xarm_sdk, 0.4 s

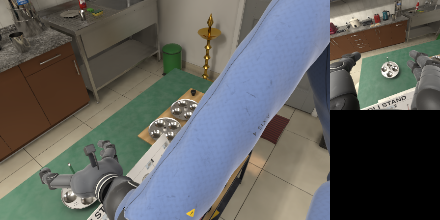R 609 239 397, 90 15 -40, 7 -97 -22, 130, tips 0 -78 177, 15 75 178, -15 75 178. Base. Camera 175 240 894, 62 -40 -68, -58 -81 -4
arm.set_servo_cartesian([609.0, 239.3, 396.7, -151.7, -62.9, -21.7])
arm.set_gripper_position(727)
arm.move_thumb(0.0, -77.6, 176.7)
arm.move_index(15.2, 75.2, 178.3)
arm.move_middle(-15.2, 75.2, 178.3)
base.move(0.0, 0.0, 0.0)

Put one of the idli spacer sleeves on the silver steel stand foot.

arm.set_servo_cartesian([566.4, 132.9, 366.8, -138.7, -33.7, -46.8])
arm.set_gripper_position(628)
arm.move_thumb(0.0, -70.8, 176.6)
arm.move_index(15.2, 65.5, 178.0)
arm.move_middle(-15.2, 65.5, 178.0)
base.move(0.0, 0.1, 0.0)
